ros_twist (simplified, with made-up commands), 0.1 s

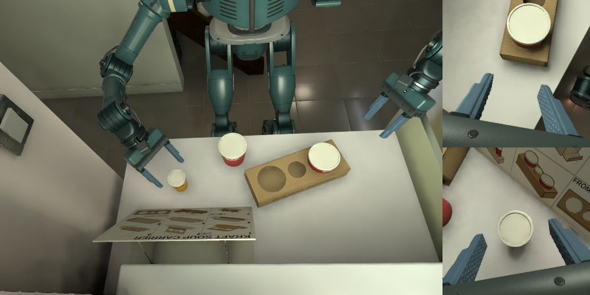R 520 -242 95, 33 47 -82, 82 -57 0, 81. L 428 314 158, 29 -43 -85, -93 -33 -15, 59. Base. Camera 835 -27 802, -48 -9 -88, -2 100 -9

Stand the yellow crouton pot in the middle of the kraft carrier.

right_twist: {linear: {x: 0.027, y: 0.047, z: -0.093}, angular: {x: 0.00, y: 0.00, z: 0.00}}
right_gripper: {position: 0.049}
left_twist: {linear: {x: 0.000, y: 0.000, z: 0.000}, angular: {x: 0.00, y: 0.00, z: 0.00}}
left_gripper: {position: 0.059}
cmd_vel: {linear: {x: 0.000, y: 0.000}, angular: {z: 0.00}}
